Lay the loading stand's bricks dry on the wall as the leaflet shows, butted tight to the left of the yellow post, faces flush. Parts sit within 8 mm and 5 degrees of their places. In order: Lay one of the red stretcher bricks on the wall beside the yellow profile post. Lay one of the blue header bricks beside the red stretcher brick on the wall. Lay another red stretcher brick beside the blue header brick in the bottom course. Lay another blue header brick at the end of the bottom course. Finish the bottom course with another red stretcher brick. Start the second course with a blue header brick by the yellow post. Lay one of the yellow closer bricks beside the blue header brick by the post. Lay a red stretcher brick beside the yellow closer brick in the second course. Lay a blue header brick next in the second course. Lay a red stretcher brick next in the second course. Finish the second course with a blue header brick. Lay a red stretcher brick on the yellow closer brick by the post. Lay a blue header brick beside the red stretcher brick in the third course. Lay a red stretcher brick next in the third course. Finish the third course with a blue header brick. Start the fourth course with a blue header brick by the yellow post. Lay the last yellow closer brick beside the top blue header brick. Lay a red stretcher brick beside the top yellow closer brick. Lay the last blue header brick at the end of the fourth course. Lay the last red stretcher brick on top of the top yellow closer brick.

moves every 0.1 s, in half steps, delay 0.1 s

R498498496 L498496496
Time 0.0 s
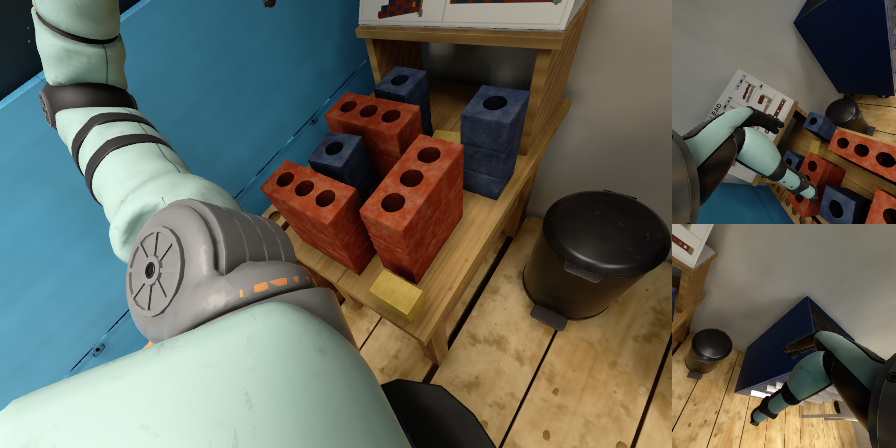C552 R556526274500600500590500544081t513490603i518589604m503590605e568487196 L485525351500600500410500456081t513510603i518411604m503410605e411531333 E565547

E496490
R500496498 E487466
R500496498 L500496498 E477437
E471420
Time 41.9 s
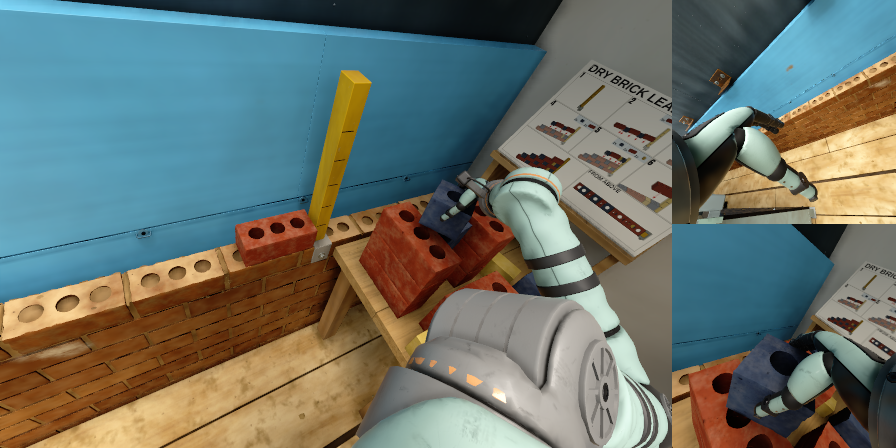C546 R582595369475592529552488584081t512496604i518591602m503589605e612586275 L394531165500600500581500441081t513510603i518411604m503410605e451529105 E445538

R397498519502472502500e485512559
R395502513502472502500
R394504509500472500500
R396506503500472500500
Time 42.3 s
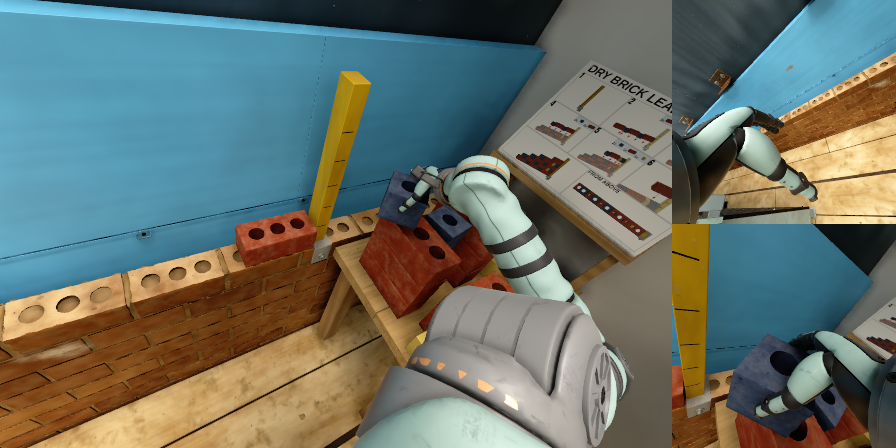C546 R558597373469592523534488593081t512496604i518591602m503589605e608589288 L394531165500600500581500441081t513510603i518411604m503410605e451529105 E445538

R396506497502472502500
R396508493502474502500
R395510489500474502500t503530499i498477504
R397512485500474502500
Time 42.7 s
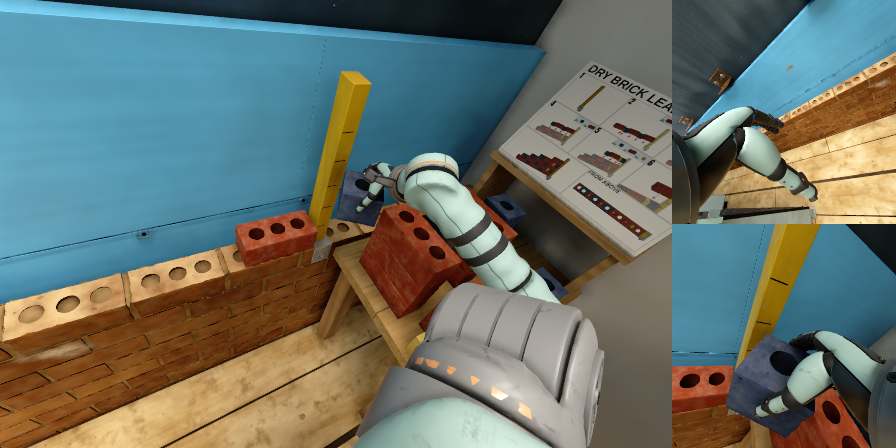C546 R534601372465592517514488598081t512496604i518591602m503589605e602591299 L394531165500600500581500441081t513510603i518411604m503410605e452529105 E445538

R397512483500474500500
R397514481500474500500e452520550
R399514483500474502500e446524547
R399514483500476502500e444520547
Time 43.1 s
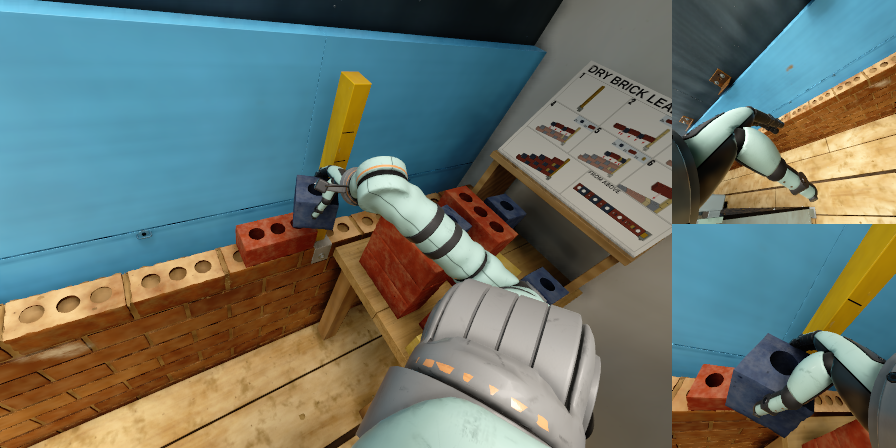C546 R511606368463592509495488599081t513496604i517592602m503589605e593594310 L394531165500600500581500441081t513510603i518411604m503410605e452529105 E445538

R397514483500476502500e438518547
R397514487502478502500e432518543
R397518491502478502500t501529499
R404528495500480502500
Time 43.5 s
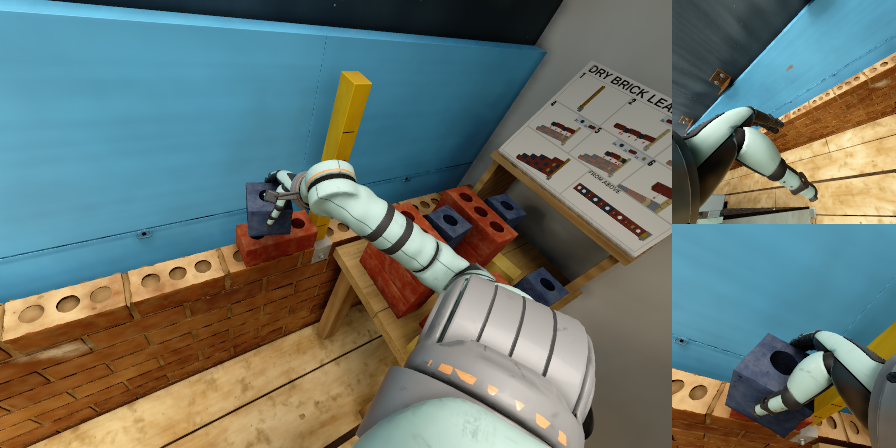C546 R489612364462592502478488597081t514496604i517592602m503589605e579599320 L395531165500600500581500441081t513510603i518411604m503410605e452529105 E445538

R414542498500482502500
R430560502500482502500
R450578503500484502500t500529499
R470588502500486502500
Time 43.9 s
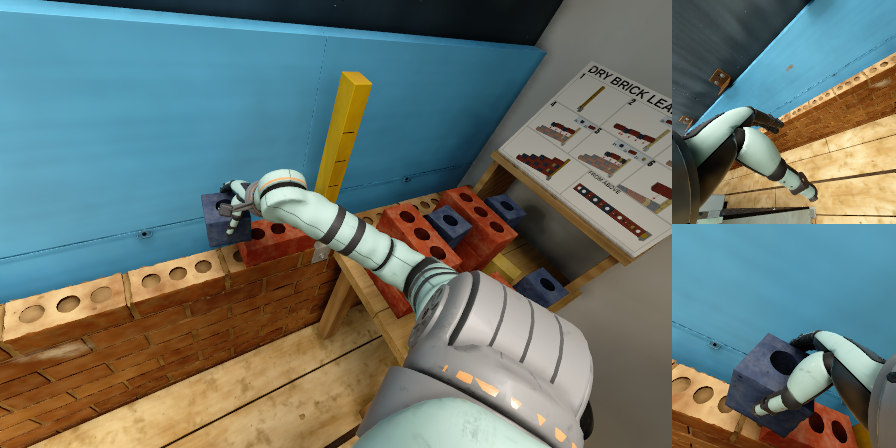C546 R469623363462592497464489593081t513496604i517592602m503589605e565604323 L395531165500600500581500441081t513510603i518411604m503410605e452529105 E445538

R484590501500488502500
R494580500502492502500
R500564500
R502542500
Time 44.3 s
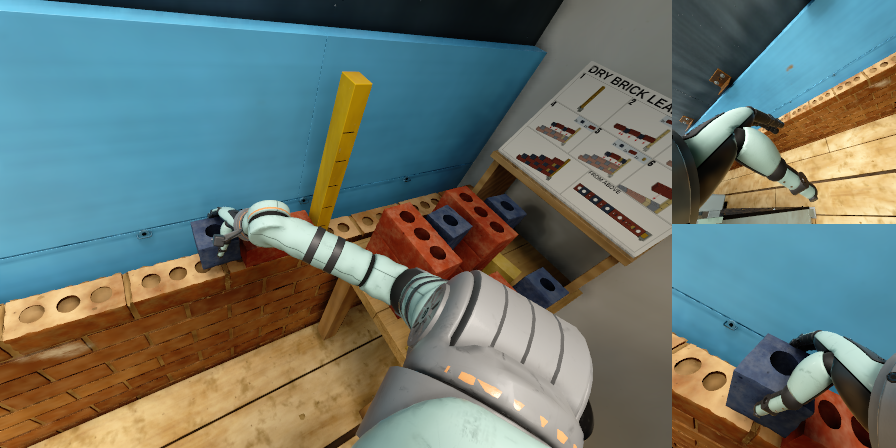C546 R464644363462592493456488589081t513496604i517592602m503590605e561609319 L395531165500600500581500441081t513510603i518411604m503410605e452529104 E445538

R504522498
R504506500
Rt500529499m503485500
hold
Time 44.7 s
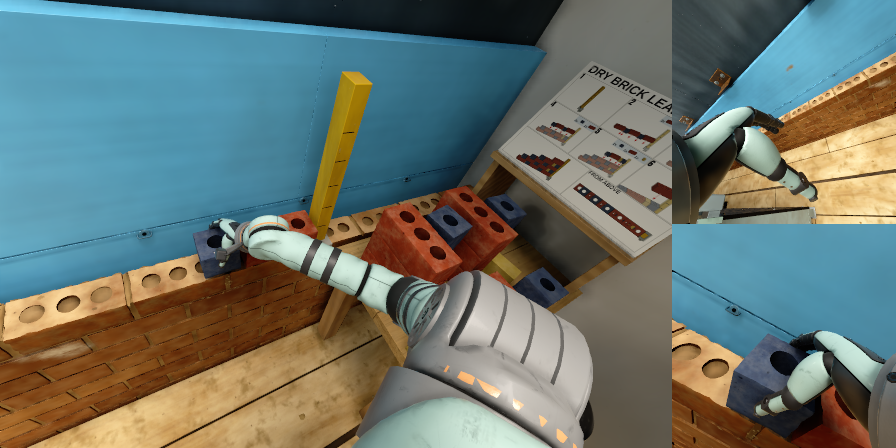C546 R464652363462592493456488589081t513496604i517592602m503590605e561611317 L395531165500600500581500441081t513510603i518411604m503410605e452529104 E445538

hold
hold
R502490498
R502488498
hold
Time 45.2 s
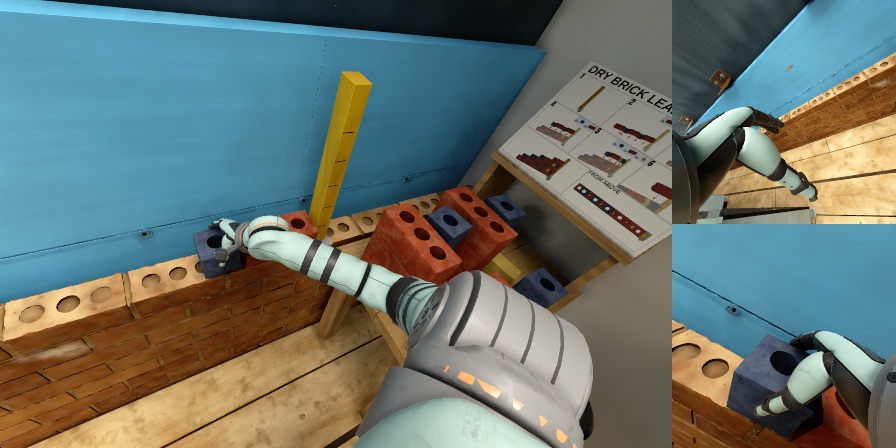C546 R464652363462592493456488589081t512496604i518592602m504590605e561611317 L395531165500600500581500441081t513510603i518411604m503410605e452529104 E445538

hold
hold
R512498503498500506500
R520504507499500512500
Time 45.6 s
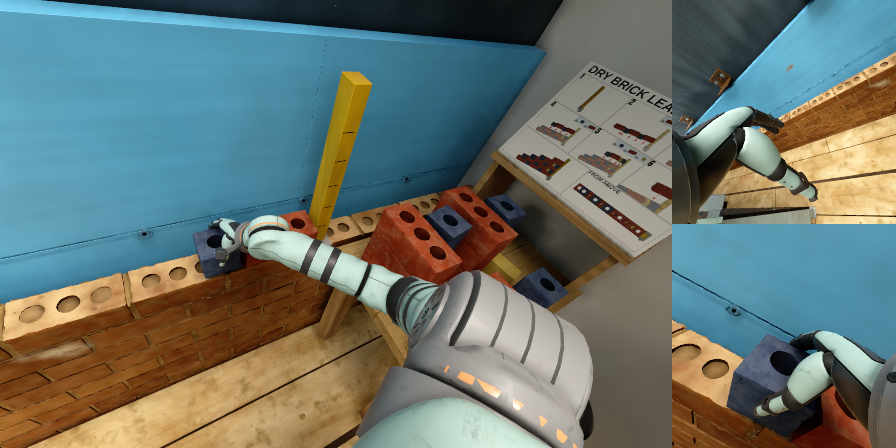C546 R464652363461592493456488589081t512496604i518592602m504590605e561611317 L395531165500600500581500441081t513510603i518411604m503410605e452529104 E445538

R518504507501500510500
R512502503
R506500500
R502502498t501522501i499482504m501489501
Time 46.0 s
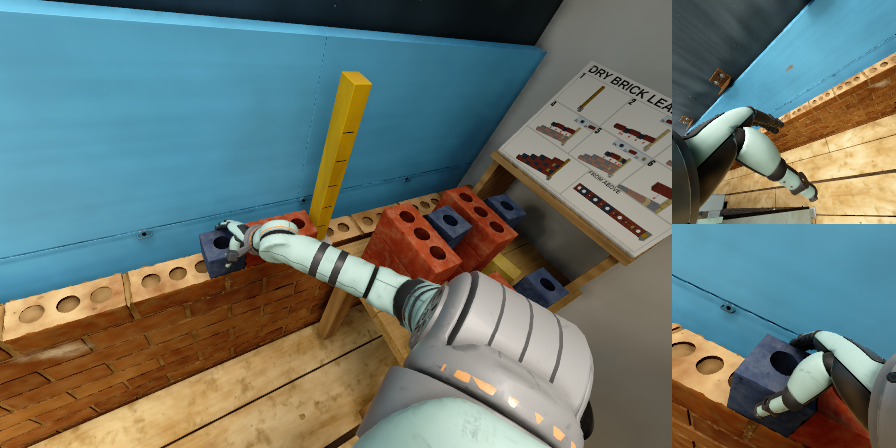C546 R467655365456590493457486589081t511496604i518591602m504590605e564610316 L395531165500600500581500441081t513510603i518411604m503410605e452529104 E445538

Rt500507501i499494502m500496501
Rt500499500i500501500m500501500
Ri500502499m500502499
Ri500502499m500502499
Rt501500500i500502498m500502498
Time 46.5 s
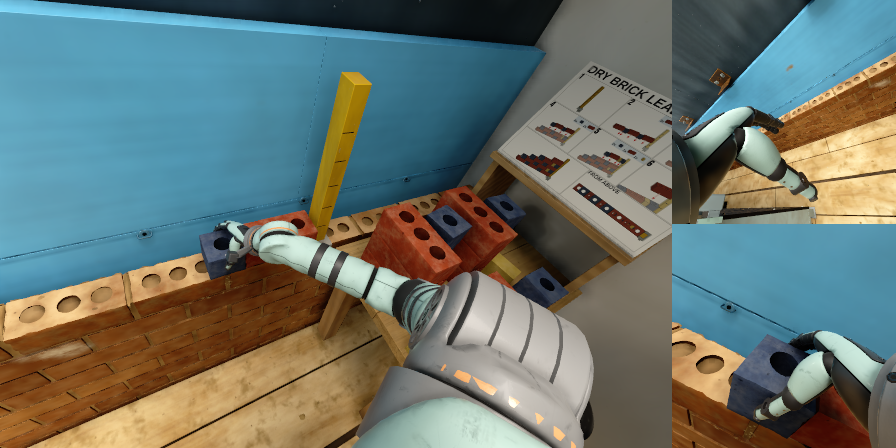C546 R467655365456590493457486589081t511493604i518594601m504592604e563611316 L395531165500600500581500441081t513510603i518411604m503410605e452529105 E445538

Rt501498500i500503498m500504498
Ri500503498m500503498
Ri500501499m500501499
Rt500499500i500498501m500498501
Rt500500499i500496502
Rt500502500i500495503
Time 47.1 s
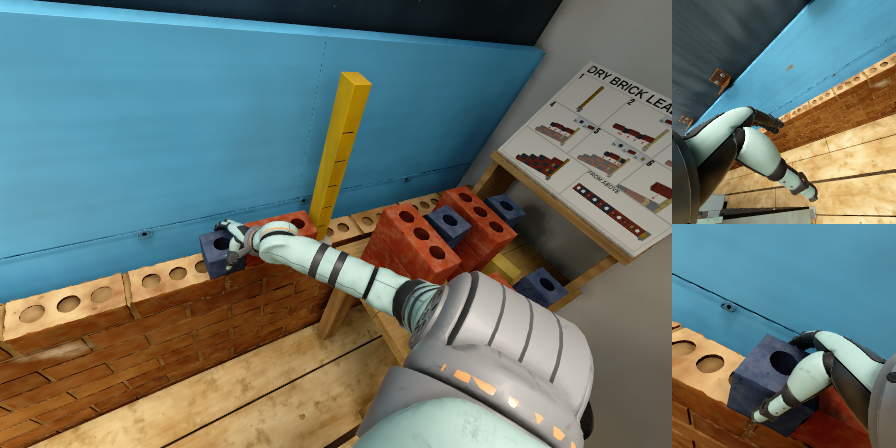C546 R467655365456590493457486589081t512491603i518597599m503594602e563611316 L394531165500600500581500441081t513510603i518411604m503410605e452529105 E445538

Rt500503500
Rt500501500i500496502
Ri500496502
Rt500499500i499495502
hold
R500496498t500495499i499500500m500503498
R502488498t499488495i500505497m500506496
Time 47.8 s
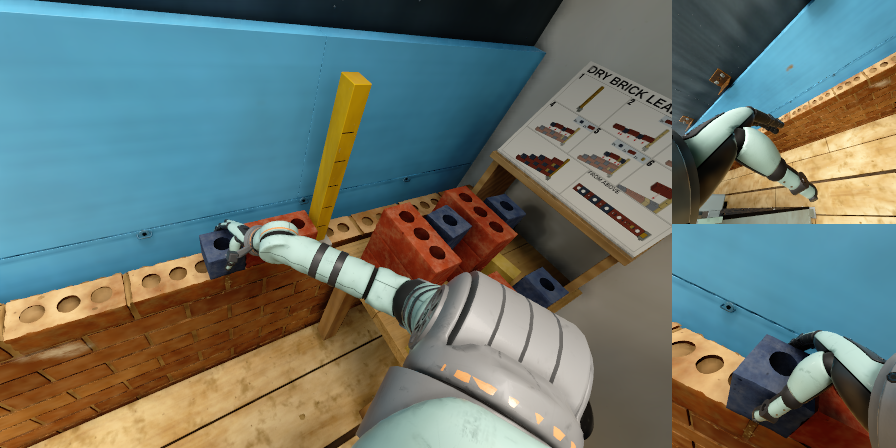C546 R467655365456590493457486589081t512492603i518593601m504593603e563611316 L394531165500600500581500441081t513510603i518411604m503410605e452529105 E445538

R502476498i500508496m500506497
R504458494t499492496i500508496
R505452484i500503498e516486509
R502464468i500499501e514496497
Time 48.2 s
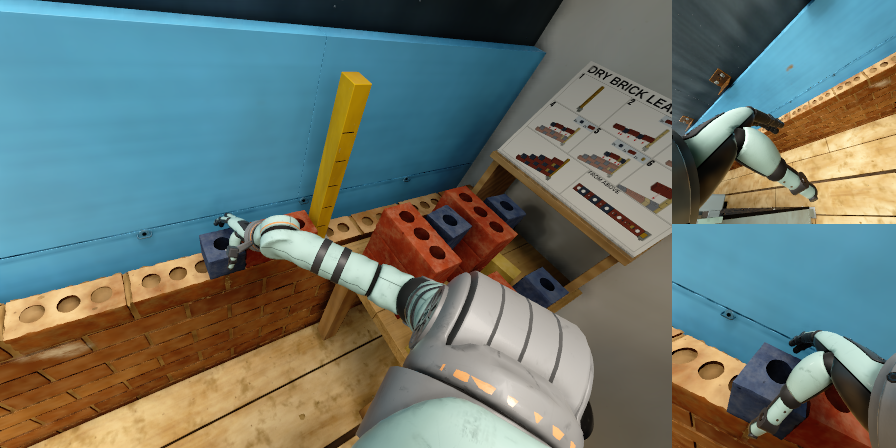C546 R467649364456590493457486589081t511480598i518601597m503599600e565610317 L395531165500600500581500441081t513510603i518411604m503410605e452529105 E445538

R498478454500502500500
R489482446498506498500t502500500
R483478447498508498500
R498472460498510498500
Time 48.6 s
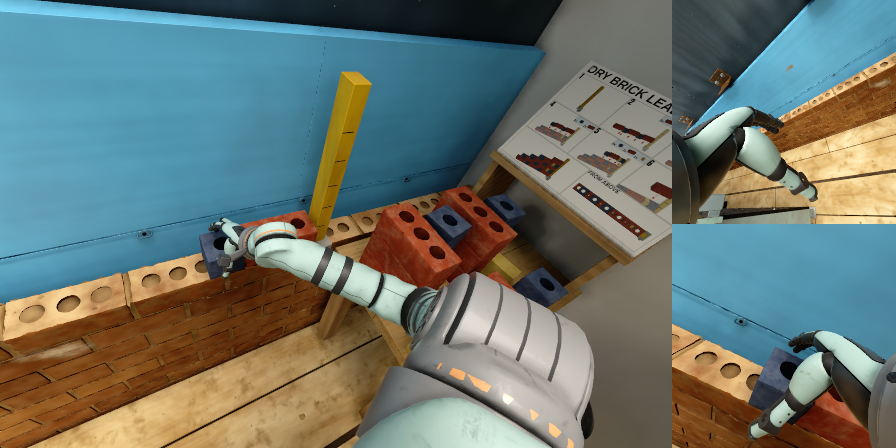C546 R466644354457590494459487590081t512479598i518599598m503599600e566612313 L394531165500600500581500441081t513510603i518411604m503410605e452529105 E445538

R523466479500510496500
R552458495498514496500
R575454510498518494500
R589456522498522492500
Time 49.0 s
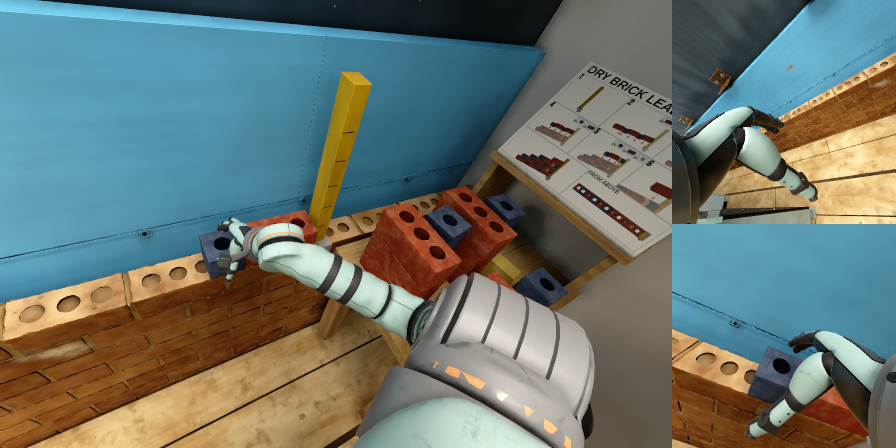C546 R474636351459591497469489594081t513480598i518599598m503599600e568614308 L395531165500600500581500441081t513510603i518411604m503410605e452529105 E445538

R595458527498526492500
R598458531498528492500e546476496
R598460533496530490500
R600464533496532490500
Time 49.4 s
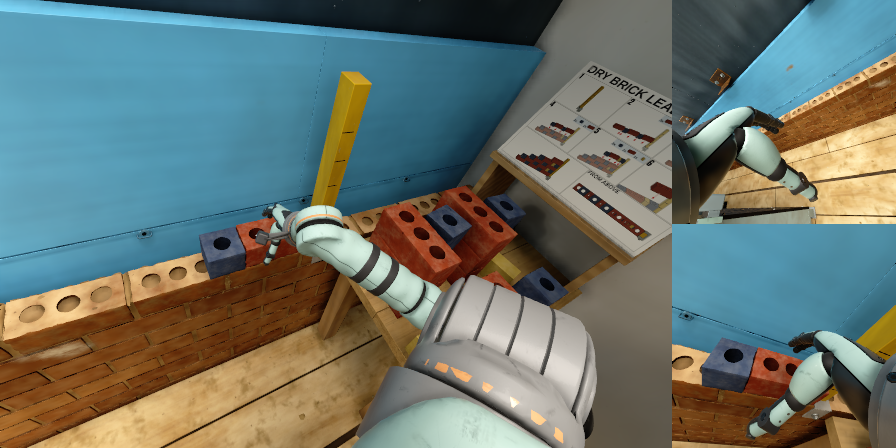C546 R495627358464593503487492599081t513480598i518599598m503599600e579609306 L394531165500600500581500441081t513510603i518411604m503410605e452529105 E445538

R600466533498532490500
R600466535497534488500
R600466535495534488500
R602468533495536488500e524478503
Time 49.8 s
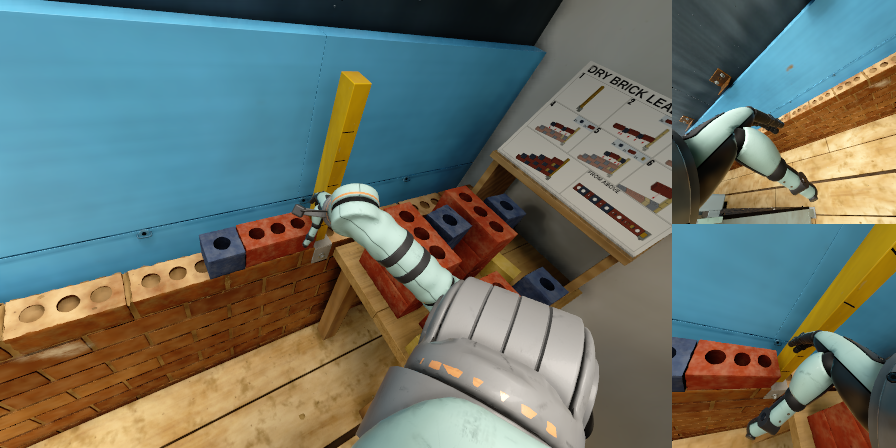C546 R516620366473596508512495599081t513480598i518599598m504599600e586606304 L394531165500600500581500441081t513510603i518411604m503410605e452529105 E445538

R602470533497536488500
R602472533497536488500
R604472533495536488500
R604472533495536488500
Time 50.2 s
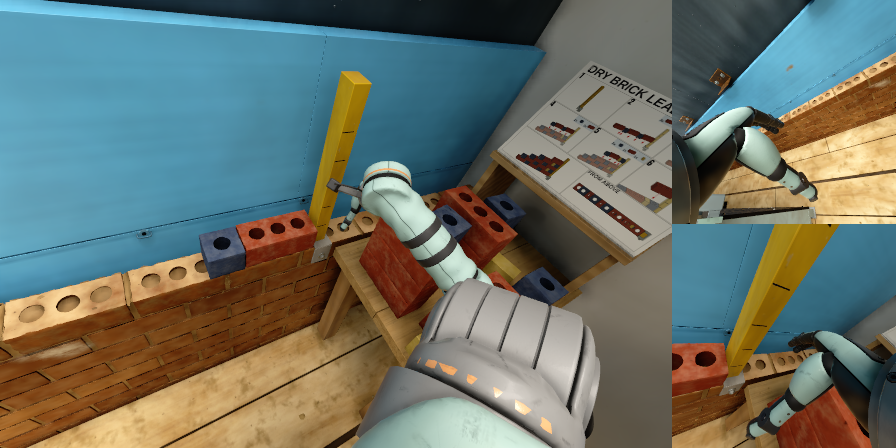C546 R538614375483598512537495593081t513480598i518599598m504599600e591601304 L394531165500600500581500441081t513510603i518411604m503410605e452529105 E445538

R604474531497534488500
R604478529497534488500
R604480529496534490500
R605480527496532490500
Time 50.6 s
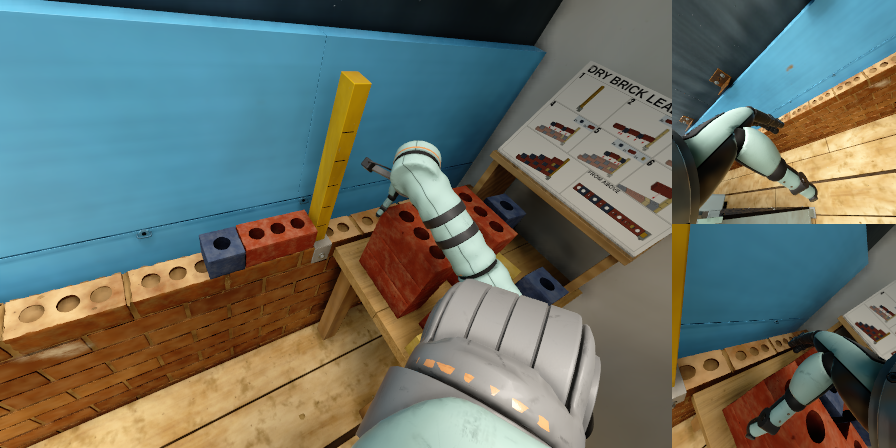C546 R561609382494599512559494580081t513480598i518599598m503599600e594598306 L394531165500600500581500441081t513510603i518411604m503410605e452529105 E445538

R609482525498530490500e518474505
R609486523498530490500e520472503
R609490519498528490500
R609492517499524490500
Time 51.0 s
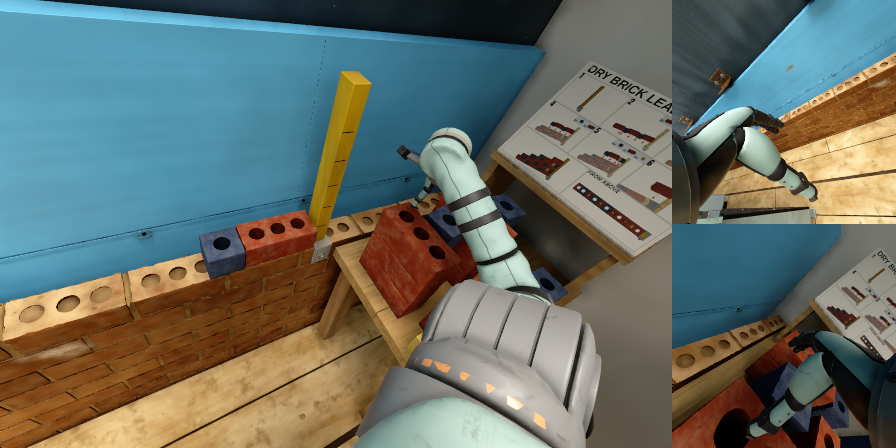C546 R584606389503600509576491565081t513480598i518599598m503599600e597592307 L394531165500600500581500441081t513510603i518411604m503410605e452529105 E445538

R609496515500522492500
R611500512500520492500
R609504511500518494500
R594506507500512496500
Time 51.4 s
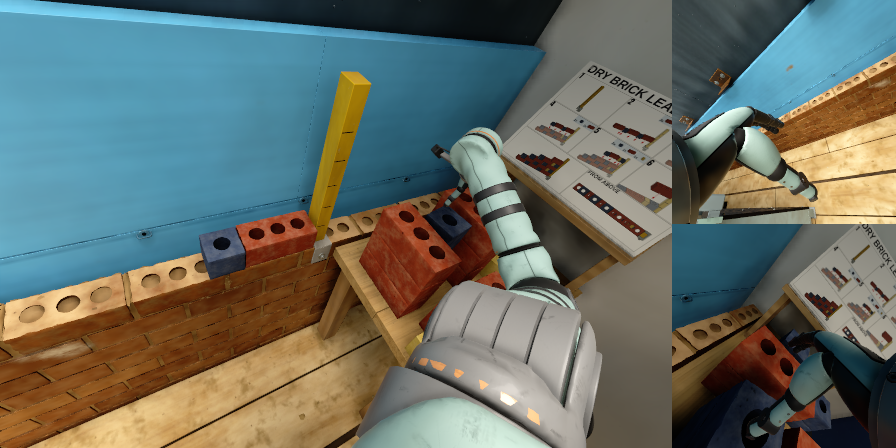C546 R608606393510599507584488552081t513480598i518599598m503599600e601587307 L394531165500600500581500441081t513510603i518411604m503410605e452529105 E445538

R576508502
R552510499
R530508500
R514504499
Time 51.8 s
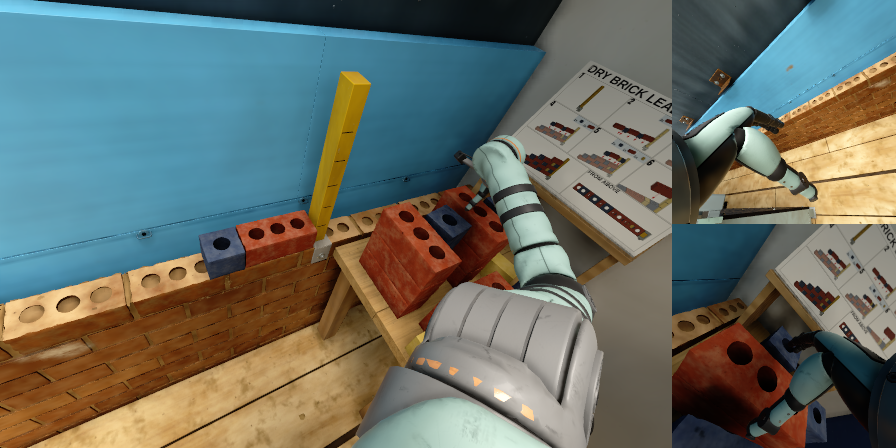C546 R623609395511599506586487549081t513480598i518599598m503599600e603583307 L394531165500600500581500441081t513510603i518411604m503410605e451529105 E445538

hold
hold
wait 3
R500498500
R500500500
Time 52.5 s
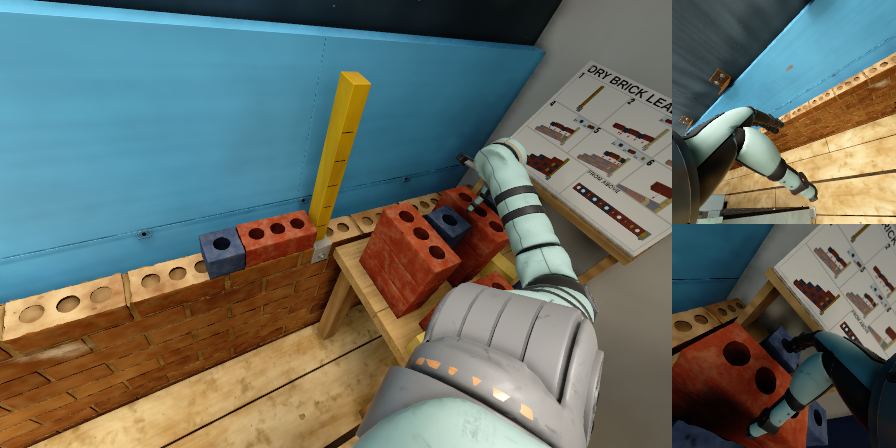C546 R623609395512599507586487549081t513480598i518599598m503599600e604583306 L394531165500600500581500441081t513510603i518411604m503410605e451529105 E445538

hold
hold
hold
R500504498
R500514496e502500496
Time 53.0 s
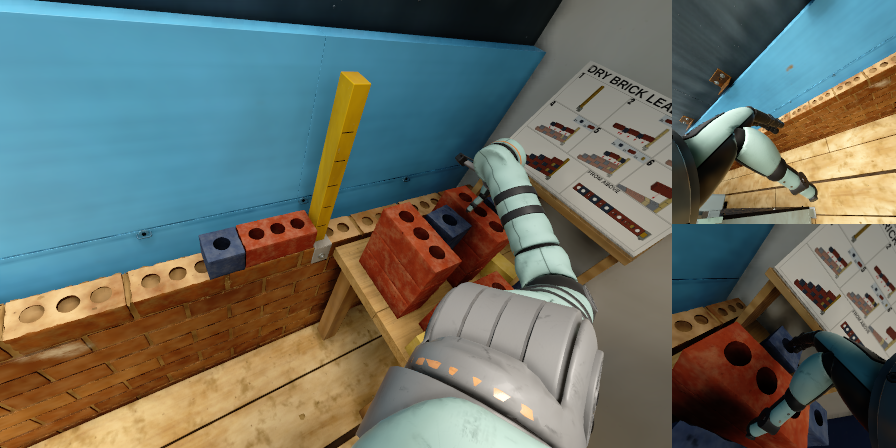C546 R623610395512599507586487549081t513480598i518599598m503599600e603583306 L394531165500600500581500441081t513510603i518411604m503410605e451529105 E445538

R502522498
R502524498
R500526498
R500524498
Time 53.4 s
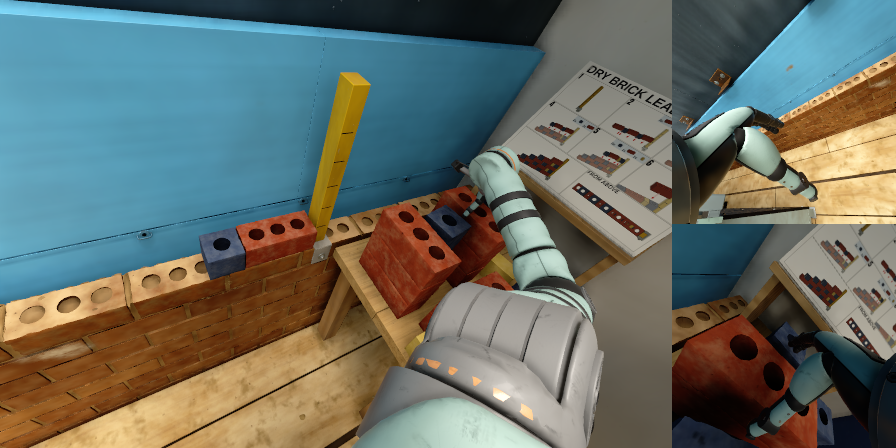C546 R623616395512599506586487549081t513480598i518599598m503599600e603585306 L394532166500600500581500441081t513510603i518411604m503410605e451529105 E445538

R500524498
R502524498
R502520498
R500514498
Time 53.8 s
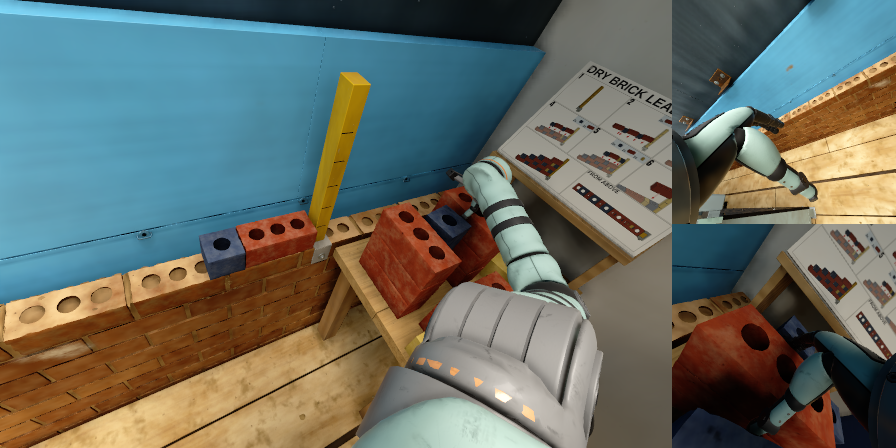C546 R623621395512599507586487549081t513480598i518599598m503599600e602586305 L394532166500600500581500441081t513510603i518411604m503410605e451529105 E445538

R500506498
Ri500499500
hold
Rt500505502i500497501m500495503
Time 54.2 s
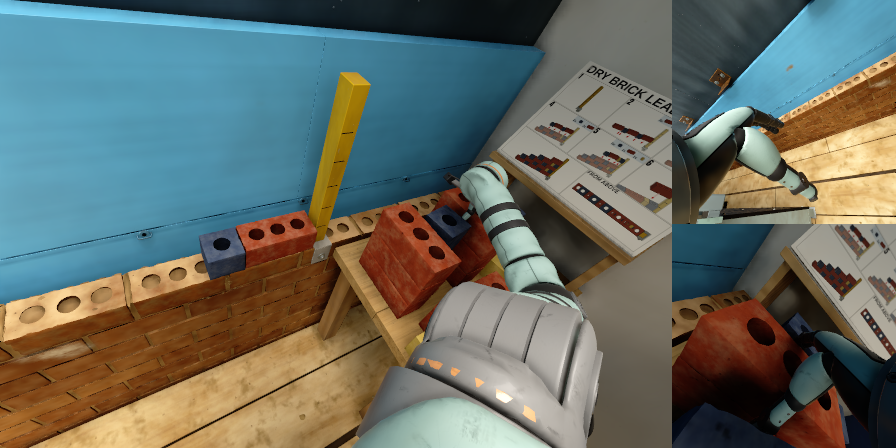C546 R623623395512599507586486549081t513480598i518600598m503599600e602587305 L394532166500600500581500441081t513510603i518411604m503410605e451529105 E445538

Ri500499500
Rm500495503
Ri500501500m500495503
Ri500501500m500495503
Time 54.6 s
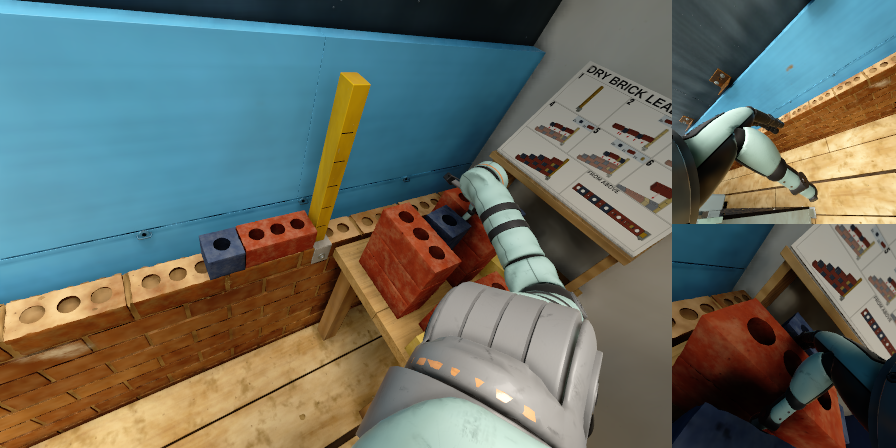C546 R623623395512599507586487549081t513484600i518600597m504594603e602587305 L394532166500600500581500441081t513510603i518411604m503410605e451529105 E445538

Ri500501500m500495502
Rt500501501m500499500
Rt500502502
hold
Rt500505503
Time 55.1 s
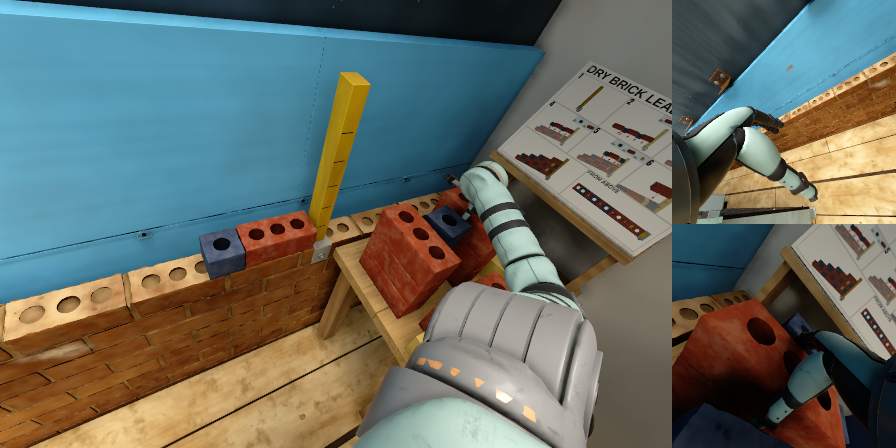C546 R623623395512599507586487549081t512485601i518602597m504592604e602587305 L394532166500600500581500441081t513510603i518411604m503410605e451529105 E445538

Rt500503501i500497501
Rt501516504i500488505m500493501
Rt501530504i499480507m500487502
Rt501541501i499475507m500482502
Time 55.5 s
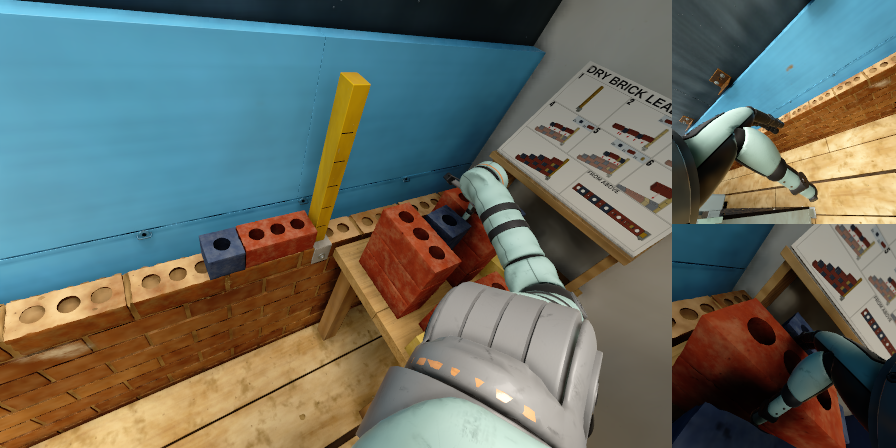C546 R623623395512599507586487549081t513490603i518599598m504592604e602587305 L394532166500600500581500441081t513510603i518411604m503410605e451529105 E445538

R502500498t501537500i499476506m500482501
R502502500500500500500t501533500i500476506m500481501
hold
R502504500
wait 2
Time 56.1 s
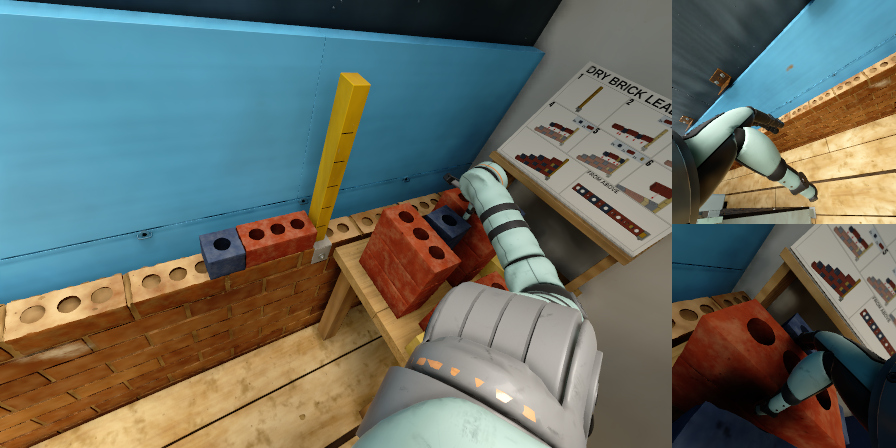C546 R623623395512599507586486549081t513497605i518595599m503591605e602587305 L394532166500600500581500441081t513510603i518411604m503410605e452529105 E445538

hold
R502500498
R502496498
R502490500
R502482500
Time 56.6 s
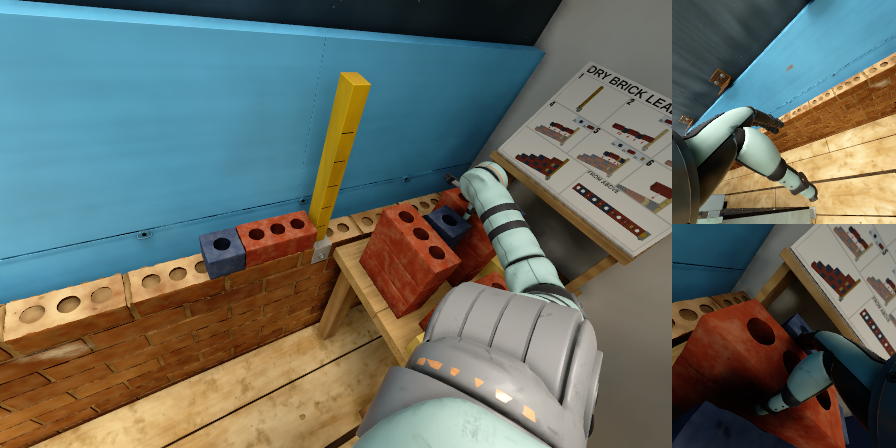C546 R623623394512599507586486549081t513497605i518595599m504590605e602587305 L394532166500600500581500441081t513510603i518411604m503410605e451529105 E445538

R502476498
R500468498t500534500i499479505m500482501
R498464498
R498466496
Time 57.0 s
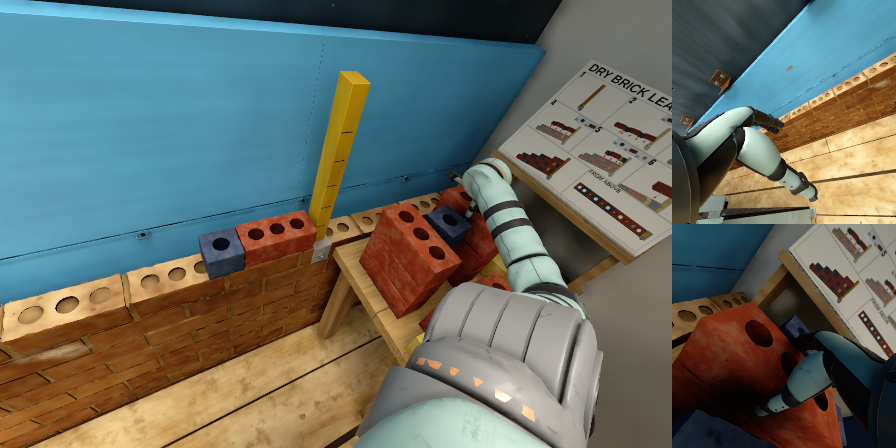C546 R623621394512599507586487549081t513495605i517592601m503589605e602587304 L394531165500600500581500441081t513510603i518411604m503410605e451529104 E445538

Rt501537499i500481504m500486500
R498478496
R498470496
hold
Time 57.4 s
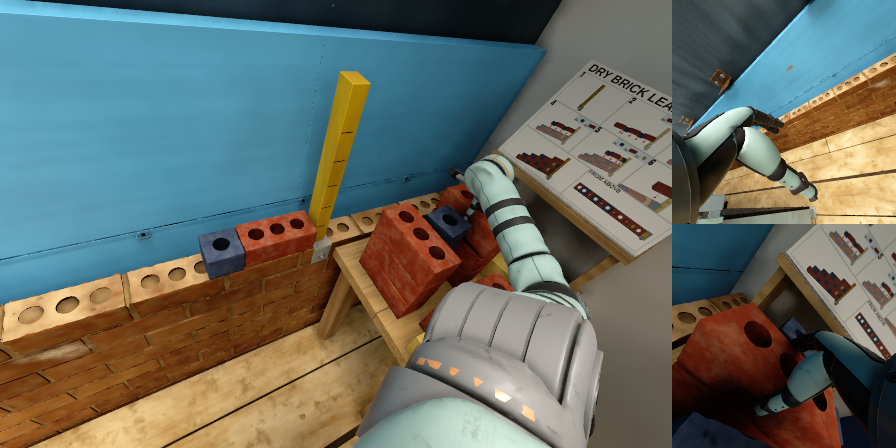C546 R623619394512599506586487549081t513496605i518592601m503590605e602586304 L394531165500600500581500441081t513510603i518411604m503410605e451529104 E445538

hold
R498476496
R498468496
R496458496
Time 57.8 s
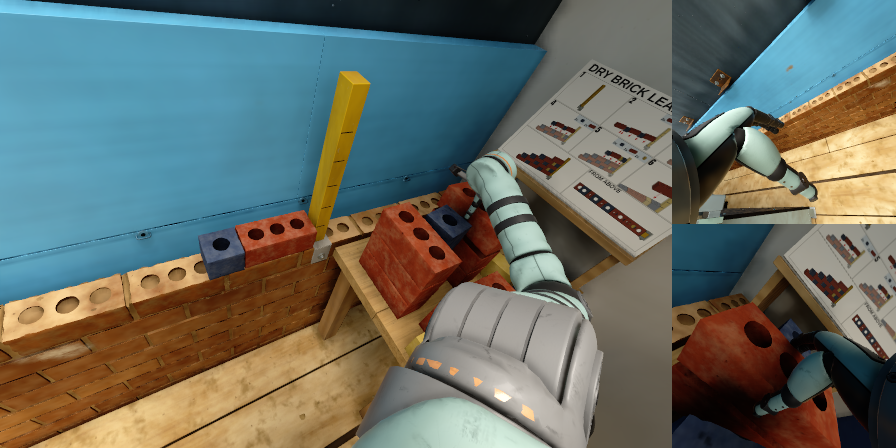C546 R623617394512599506586487549081t513496605i518592601m503590605e602586304 L394531165500600500581500441081t513510603i518411604m503410605e451529104 E445538

R496448496e506484506
R494436498e507478512
R488424503e501480516
R478412507e497476524
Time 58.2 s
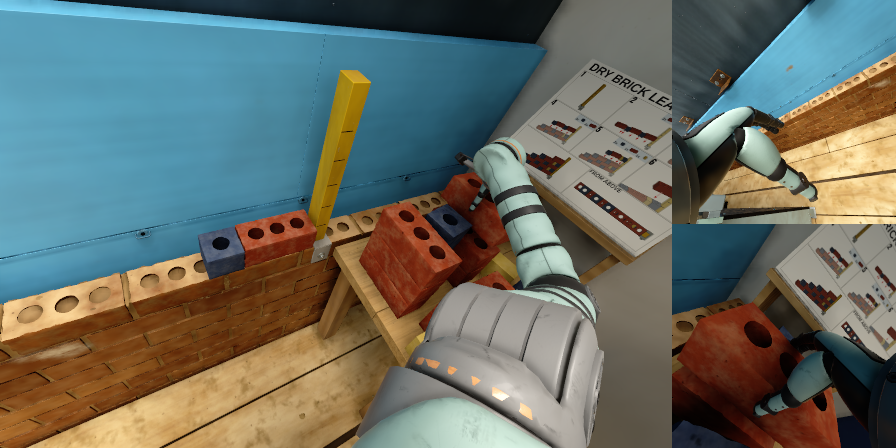C546 R622608394512599507586487549081t513496605i518592601m503590605e604583305 L394531165500600500581500441081t513510603i518411604m503410605e451529104 E445538

R464406510500496498500e495474528
R444404509500486498500e493478526
R426410504502478500500e495484518
R413420484502470500500e500496502
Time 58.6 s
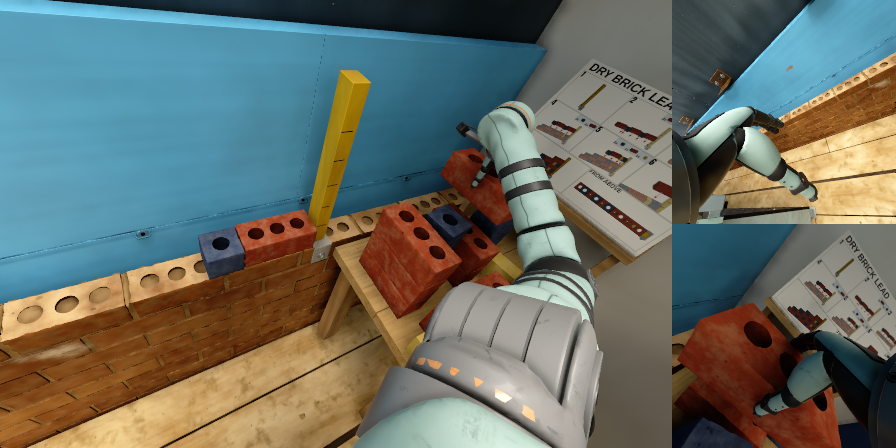C546 R613591396511599508582486555081t513496605i518592601m503590605e602578310 L394531165500600500581500441081t513510603i518411604m503410605e451529104 E445538

R404432465500462500500e505504488
R401446449500456502500e511510475
R401462441500452502500e511516471
R401480443500450502500e507520474
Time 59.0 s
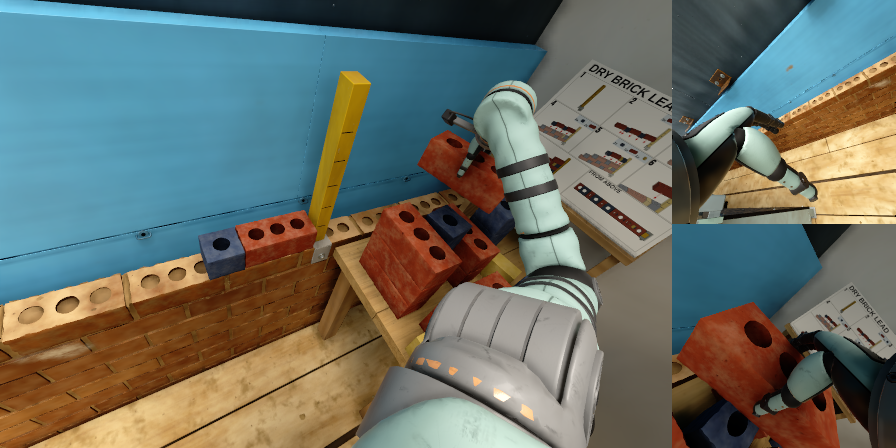C546 R592581388508599513562485577081t514496605i518592601m503590605e604579308 L394531165500600500581500441081t513510603i518411604m503410605e451529104 E445538

R399492451500450502500e505520476
R398504457500450502500e497522484
R396512461498450502500e492530490
R392518465498452502500e486530497
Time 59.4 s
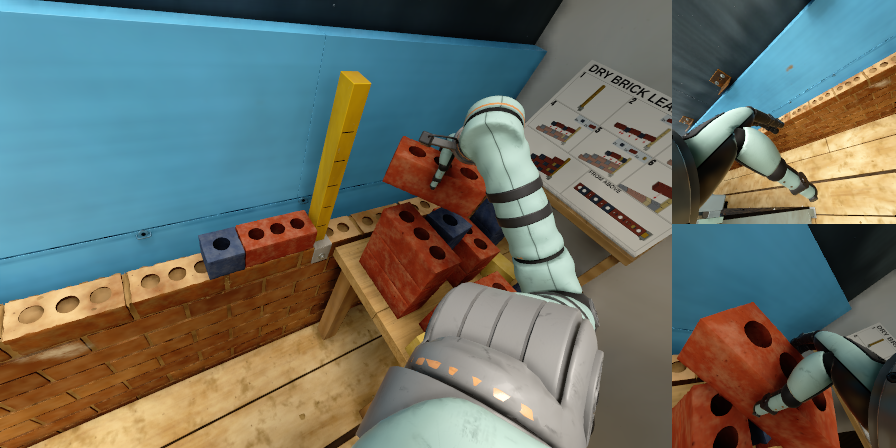C546 R570583378503599515529484595081t513496605i518592601m503590605e604585303 L394531165500600500581500441081t513510603i518411604m503410605e451529104 E445538

R388524470500452502500e482530503
R386528472500454502500e476536509
R385532474500456502500e473534515
R383532476500460502500e467530522
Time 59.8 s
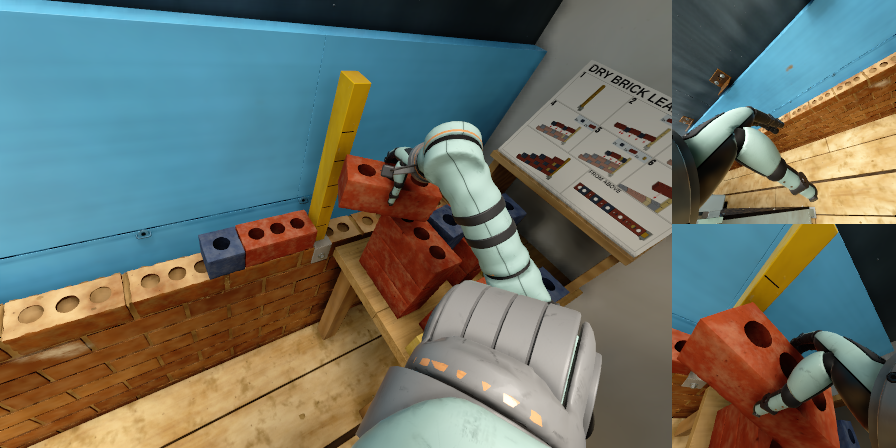C546 R546592371498599515494485599081t513496605i518592601m503590605e599592303 L394531165500600500581500441081t513510603i518411604m503410605e451529104 E445538

R383532478500462502500e461530526
R385532478500466502500e457528530
R383534478500470502500e454526532
R383534478500472502500e450526535
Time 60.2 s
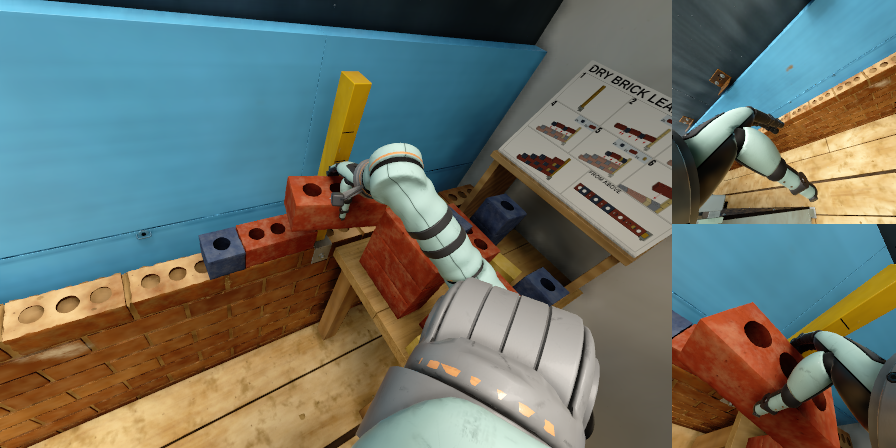C546 R521603366495599514468485594081t513496605i518592601m503590605e590599308 L394531165500600500581500441081t513510603i518411604m503410605e452529104 E445538

R383530476502474502500
R383530476502480502500
R381528474500484502500
R380524472
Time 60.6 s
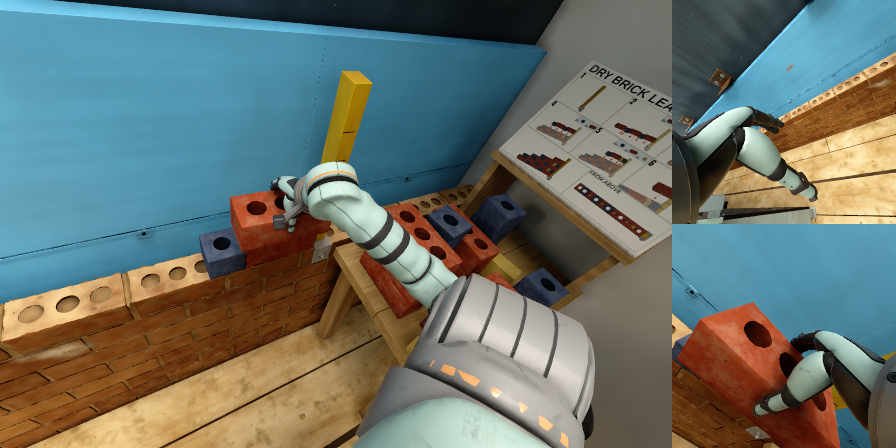C546 R496613361493599513453485587081t513496605i518592601m503590605e577605314 L395531165500600500581500441081t513510603i518411604m503410605e452529104 E445538

R380522470e396538511
R380518466e390536502
R378514462e392526501
R378510460e392518499
